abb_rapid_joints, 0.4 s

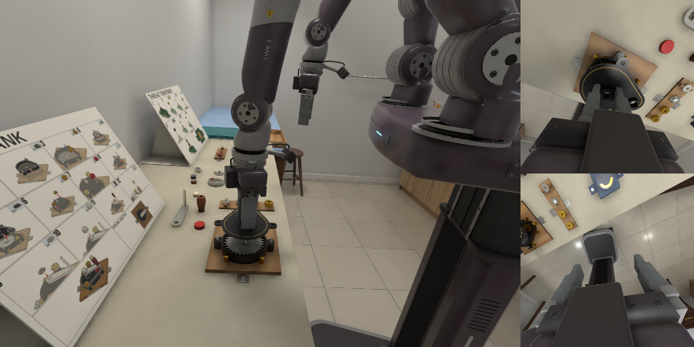R joints -12 5 21 127 0 27 12, 325 -132 251, 0 0 -100, 0 -100 0, 94. L joints 3 37 29 104 0 9 26, 397 209 89, 0 0 -100, 49 -87 0, 27. Torso joints 842. Base. Camera 273 661 387, 20 -90 -38, -97 -24 7
T_ROB_R: MoveAbsJ [-12.2,5.0,21.2,126.7,0.0,27.0,12.2], vmax, fine, tool0;
T_ROB_R: g_MoveTo 94.0;
T_ROB_L: MoveAbsJ [3.4,37.3,28.8,104.3,-0.2,9.4,26.2], vmax, fine, tool0;
T_ROB_L: g_MoveTo 26.8;
Set_torso [841.9];
Set_base [0.0,0.0,0.0];

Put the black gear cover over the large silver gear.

T_ROB_L: MoveAbsJ [3.4,38.7,29.3,103.3,0.0,8.3,26.0], vmax, fine, tool0;
T_ROB_L: g_MoveTo 16.7;
Set_base [0.2,-0.2,0.0];
